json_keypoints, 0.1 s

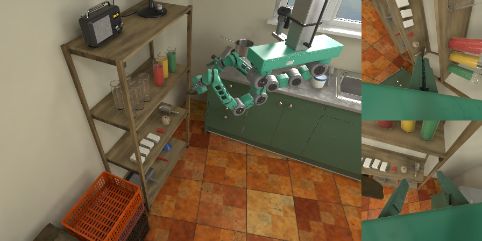R 340 456 1207, 61 51 -61, 79 -44 43, 70. L 127 671 1199, 51 39 -77, 79 14 60, 3. Base. Camera -1163 1155 2218, 69 -22 -69, -31 -95 -1
{"right": {"points": [267.2, 395.2, 1280.3, 304.6, 475.8, 1188.0, 375.6, 436.6, 1226.1]}, "left": {"points": [65.7, 623.8, 1290.6, 135.5, 672.8, 1205.4, 117.7, 669.6, 1192.0]}, "base": [0.0, 0.0, 0.000]}

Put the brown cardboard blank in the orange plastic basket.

{"right": {"points": [266.1, 396.3, 1280.3, 303.5, 476.9, 1188.1, 374.5, 437.7, 1226.0]}, "left": {"points": [64.8, 624.8, 1291.2, 133.7, 673.6, 1205.3, 117.8, 670.7, 1193.3]}, "base": [-34.5, 43.3, 0.008]}
